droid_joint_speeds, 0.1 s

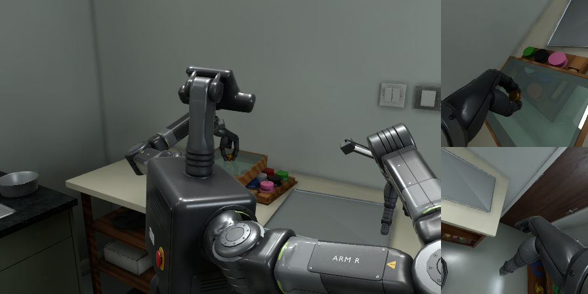R joints 119 60 -82 124 -90 81 -134, 415 -185 231, 0 0 -100, 94 34 0, 96, tips 15 -12 123, 21 106 124, 4 106 125, -13 107 122, -28 104 102. L joints 136 105 -106 90 83 -77 -6, 356 644 128, -1 0 -100, -99 -16 1, 14, tips 15 -29 124, 24 -59 126, 6 -57 125, -10 -42 56, -22 -42 51. Torso joints 238. Base. Camera -221 -781 646, 34 89 -29, 93 -36 -1

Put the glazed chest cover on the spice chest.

[0.00, 0.00, 0.00, 0.00, 0.00, 0.00, 0.00, 0.00, 0.000, 0.000, 0.000, 0.000, 0.000, 0.000, 0.000, 0.000, 0.000, 0.000, 0.000, 0.000, 0.000, 0.000, 0.000, -0.18, -0.50, -0.22, -0.17, 0.27, 0.29, 0.05, 1.00, 0.000, 0.000, 0.000, 0.000, 0.000, 0.000, 0.000, 0.000, 0.000, 0.000, 0.000, 0.000, 0.000, 0.000, 0.000, 0.000, 0.000, 0.000, 0.00]
